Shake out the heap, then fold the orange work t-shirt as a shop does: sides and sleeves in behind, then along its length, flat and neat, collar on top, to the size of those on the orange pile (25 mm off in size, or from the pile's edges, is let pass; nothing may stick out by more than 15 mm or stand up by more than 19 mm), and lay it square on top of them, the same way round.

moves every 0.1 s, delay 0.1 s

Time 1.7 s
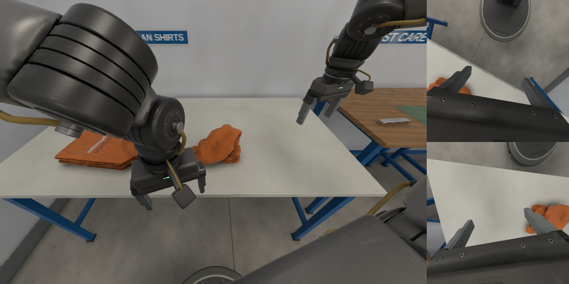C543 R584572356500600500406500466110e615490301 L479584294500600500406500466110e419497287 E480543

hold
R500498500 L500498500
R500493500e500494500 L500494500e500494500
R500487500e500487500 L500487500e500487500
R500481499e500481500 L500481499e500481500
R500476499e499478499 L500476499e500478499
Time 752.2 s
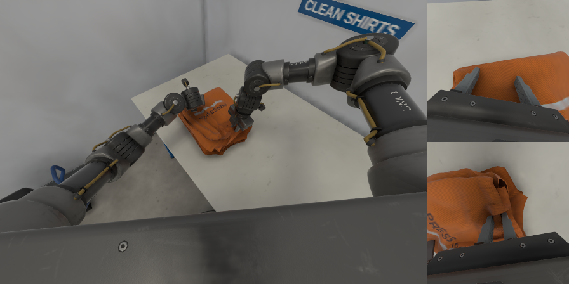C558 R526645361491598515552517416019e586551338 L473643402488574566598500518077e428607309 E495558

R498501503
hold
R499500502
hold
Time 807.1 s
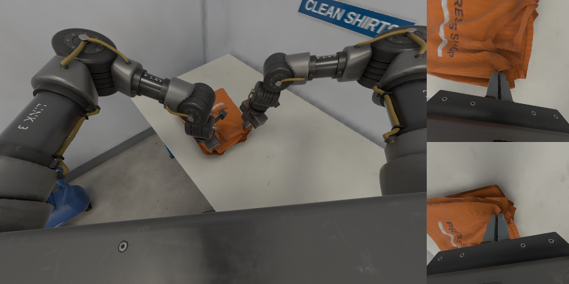C558 R537638359489598517552521417004e599546333 L498637340513592537551526418003e437546328 E495558

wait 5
R500499500 L500499499
R500498500 L500497498
R500496500 L500496498
R501494500 L500495497
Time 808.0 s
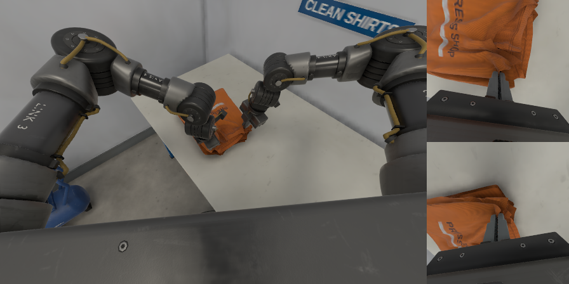C558 R537637359489598517552521417004e599546333 L498636340513592537551526418003e437545328 E495558

R502493500 L500494496500499499500
R503494501 L500494495
R503496501 L499496496
R503497501 L499497495
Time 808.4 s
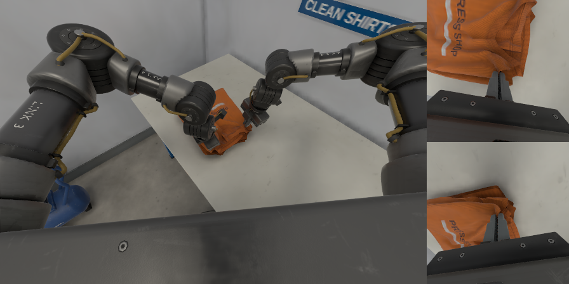C558 R538635359489598518552521417004e600544333 L498634338513592537552526418003e437544328 E495558

R504498500 L499498495
R504498500 L499498494
R505499500 L499499493
R505499501 L499499493
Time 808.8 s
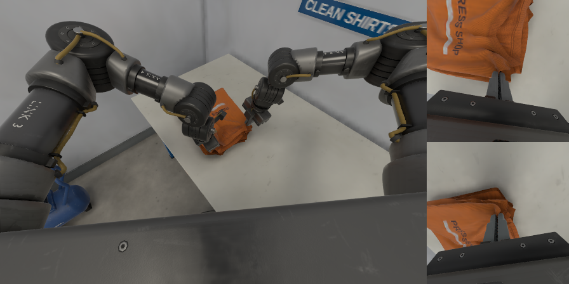C558 R540634360489598518552521417004e602544332 L497633336513592538552526418003e437543328 E495558

R506499501 L499499493
R506499501 L499499493499500500500
R506499500 L499500492
R506499500 L498500493e504497500
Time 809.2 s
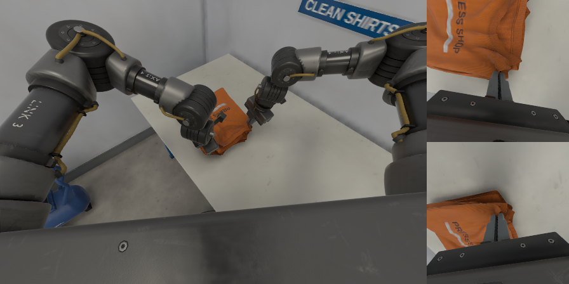C558 R542634360489598518552521417004e604544331 L497633333513592537552525418003e438543328 E495558

R504500500 L499500495e506492499
R503500500 L499499496e505491499
Le504494499
hold
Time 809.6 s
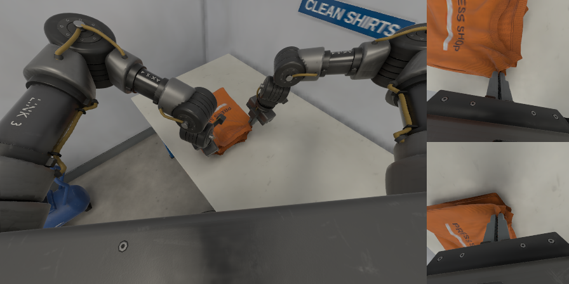C558 R543634360489598518552521417004e605544331 L497633331513592537552525418003e439540328 E495558

hold
L500500500
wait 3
R501500499 L500500499
R502500499 L499500497
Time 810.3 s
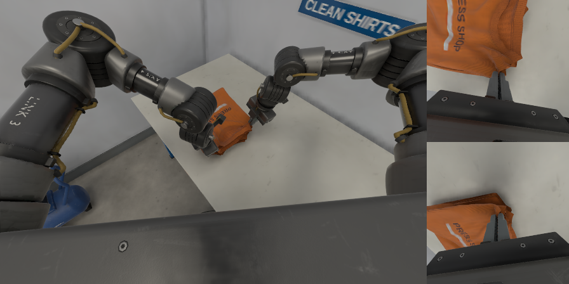C558 R543634360489598518552521417004e605544331 L497633331513592537552525418003e439540328 E495558

R503501498 L499501495
R503501497 L498501494501500500500
R504501496 L499501493
R505501496 L499501493
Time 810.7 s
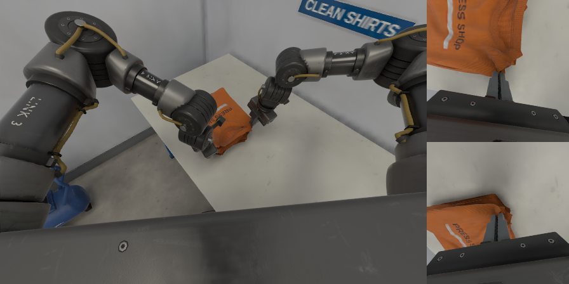C558 R545634359489598518552521417004e606544330 L496633329513592538552526418003e440540328 E495558

R505501495 L500501493
R505502495 L501502493
R504502495 L502502493
R504501494 L503502494
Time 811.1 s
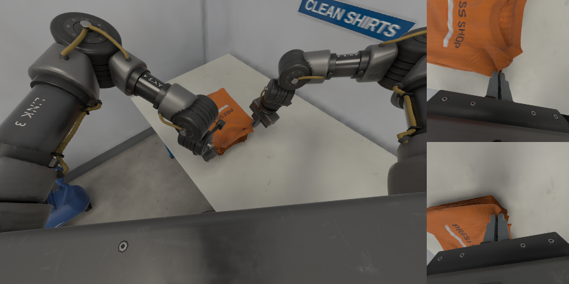C558 R547635357489598517552521417004e608545329 L496634326513592538552526418003e442540328 E495558

R505501494 L503501494
R505501494 L503501493e512493498
R504502494 L503501494e514489497
R503501495e502498498 L503501495e511491498
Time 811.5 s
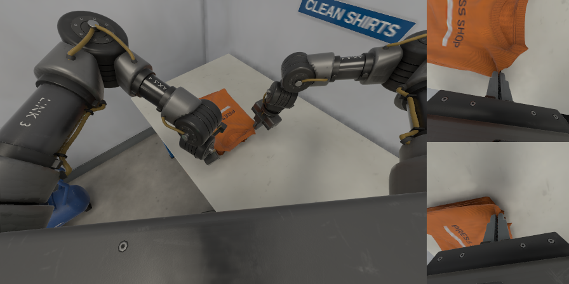C558 R548635355489598518552521417004e611545328 L498635324513592538552526418003e447538327 E495558

R503501496e503497498 L502501496e507497499
R502500497 L501501497
hold
hold
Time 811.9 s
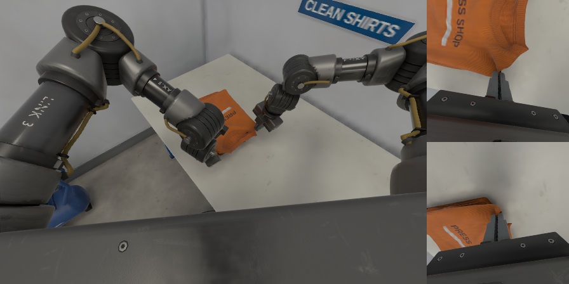C558 R549636354489598517552521417004e611545327 L498636323513592538552526418003e449538327 E495558

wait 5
R501500499
R502500497 L500500499
R502501496
R503501495500501500500 L499501499
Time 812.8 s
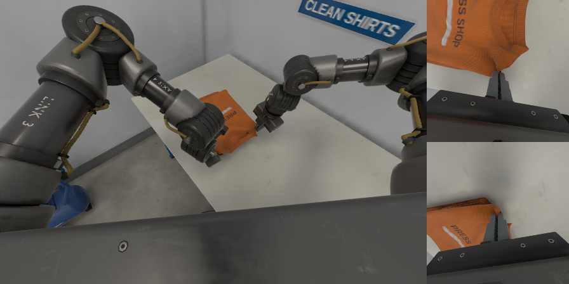C558 R550636353489598518552521417004e612545327 L498636323513592538552526418003e449538327 E495558

R503502494 L499502499500500501500
R503503494 L499503499
R502504496 L500504499
R502505497 L500504500
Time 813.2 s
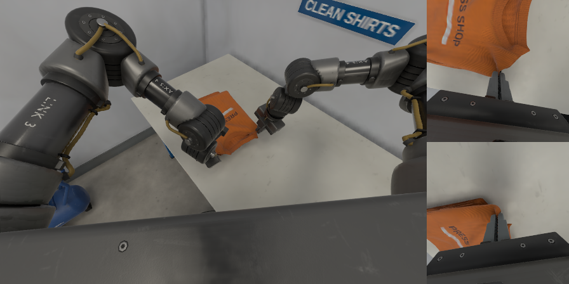C558 R551637351489598518552521417004e613546326 L498637322512592537551526418003e449539327 E495558

R501505498 L500505500
R501506498 L500506500
R501507499 L500507500
R501507499 L500507500
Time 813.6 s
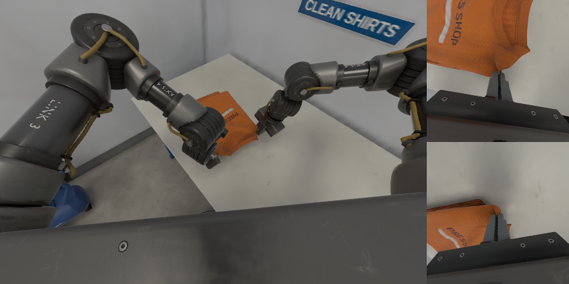C558 R551640350489598518552521417004e614548326 L498639322513592537551526418003e450541327 E495558

R501505500 L500505500
R500503500 L500503500
L500502500
R500501499
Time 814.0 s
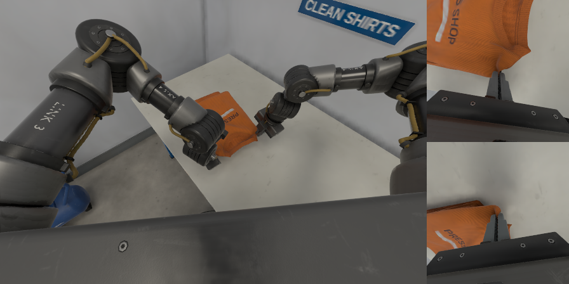C558 R552641350489598518552521417004e614549326 L498641322512592537551526418003e450543327 E495558

hold
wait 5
L500500500500500500510
R500500500500500501510 L500500500500500500507
R500501500500500501506 L500501500
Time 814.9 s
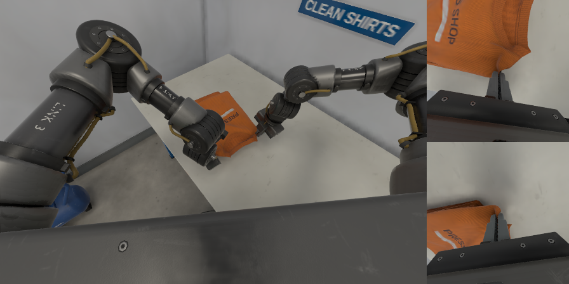C558 R552642350489598518552521417010e614549326 L498641323513592537551526418008e450543327 E495558

R500501499500500500509 L500501500500500500511
R500501499 L500501499
R500501499500499500519 L500501499500500499518
hold
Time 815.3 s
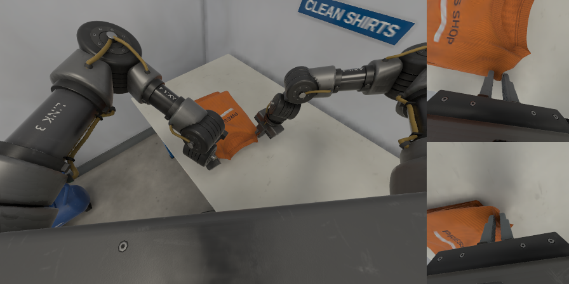C558 R552642350488598518552521417026e614550326 L498642322513592537552526418028e449544327 E495558

R501500499500500500507 L500500500500500500506
L500500499
R501498499 L501498499
R501494499 L501495498
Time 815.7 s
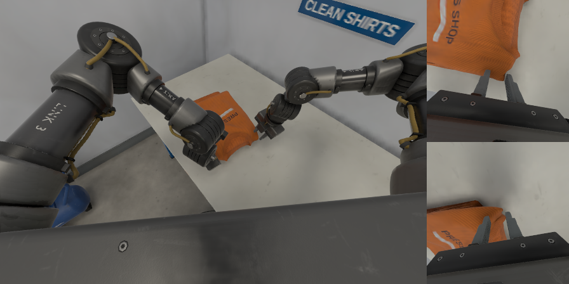C558 R552642350488598518552521417033e615549325 L499641322513592537552526418034e449543327 E495558

R501490498500500500503 L500491497
R501487498 L500487496
R501485498 L499485496500500500503
R501485499 L498485496
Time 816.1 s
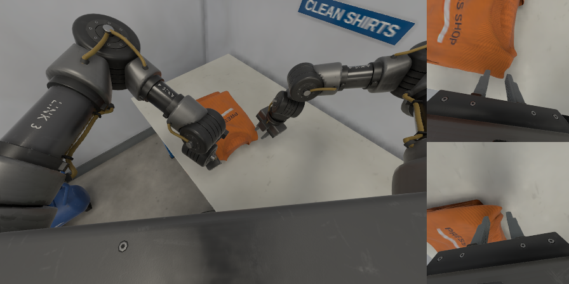C558 R553637349488598518552521417036e616546325 L499637321513592537551526418034e450539327 E495558

R501485500 L496485497
R501484501 L493484498
R501483501 L490484497
R501482502e500484498 L488483497
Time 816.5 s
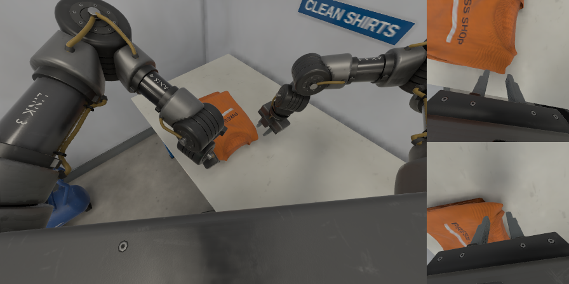C558 R553631349488598518552521417036e617542324 L496630320513592537551526418037e448533326 E495558

R501482502 L487483497
R501483502 L486484497
R501485502 L486485498
R501488502 L489489498e488487499
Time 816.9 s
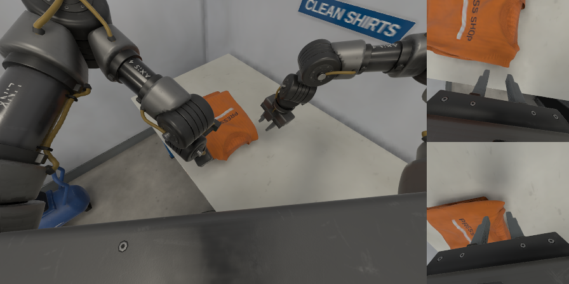C558 R554623350488598518552521417036e617536323 L491623319513592537551526418037e443526325 E495558

R500491502 L492492499e491489499
Le497493499
L498499500500500500500
R500500500
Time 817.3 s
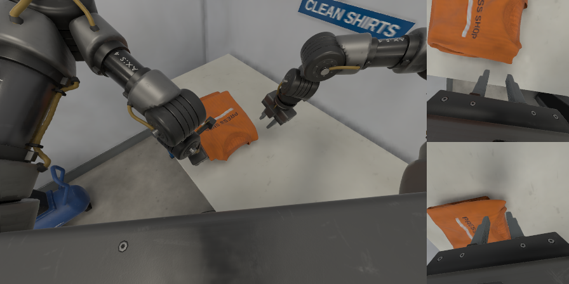C558 R554621351488598518552521417036e617535323 L488621318513592537551526418037e441523325 E495558

hold
hold
B496500500
B484500500
B468500500
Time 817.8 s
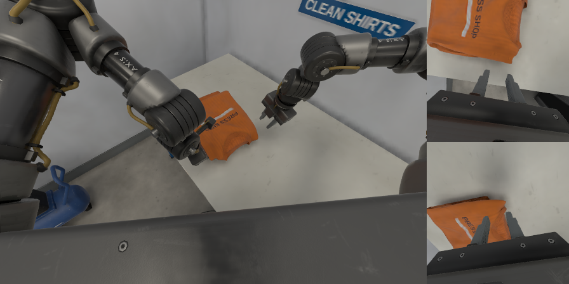C558 R554622350488598517552521417036e617535321 L488622318513592537551525418037e441523323 E495558

B454500501
B447500501
B448500500
B456500500
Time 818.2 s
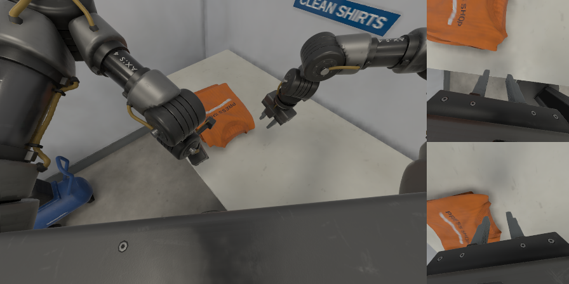C558 R554621351488598518552522417036e617535324 L488621319513592538551526418037e441524326 E495558

B469500500
B485500501
B497500507
B502500519
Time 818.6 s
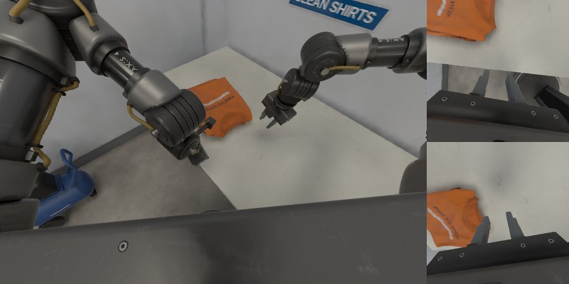C558 R554621351488598518552521417036e617535323 L488621319513592538551526418037e441523325 E495558

B503500534
R498499500 L498499499 B503500548
B504500559
R498499500 B504500568
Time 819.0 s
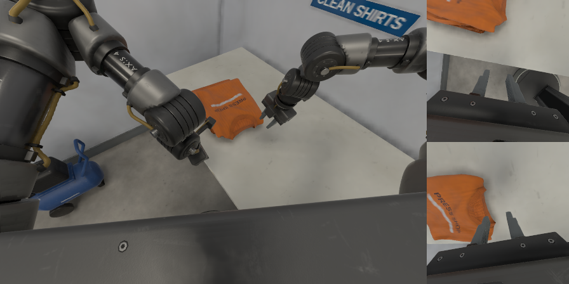C558 R554621351488598518552521417036e617535323 L488621318513592537551526418037e441523325 E495558

R498500501 B504500574
R499500501499499500500 L499501501 B504500579
B505500579
B505500577
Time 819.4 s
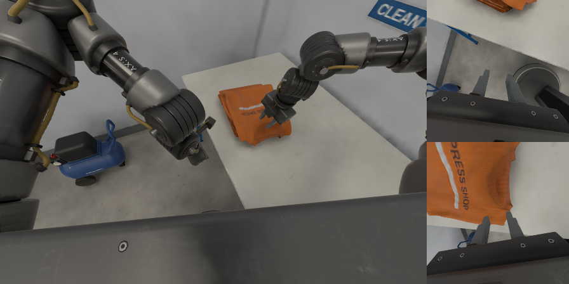C558 R553621351488598517553520418036e617535323 L488621318513592537551526418037e440523325 E495558

L500499499 B504500573
B504500564
R501500499 B503500554
B503500543
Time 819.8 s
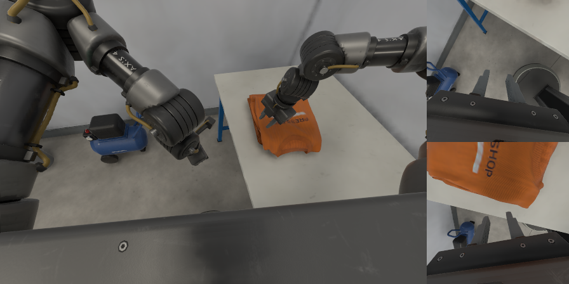C558 R553621351488598517553520418036e617535323 L488621318513592537551526418037e441523325 E495558

B502500530
R501500499 L501500499 B501500515
R502500499501501500500 L502500500 B503500504
B510500499
